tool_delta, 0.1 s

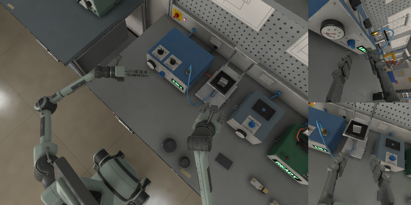R 235 774 206, 42 67 61, 82 0 -57, 52. L -57 954 459, 97 23 6, 23 -95 -23, 38. Camera 1061, -1 96 30, 100 1 0

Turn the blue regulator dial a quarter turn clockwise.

R500500500500500500500 L494483520495506484500
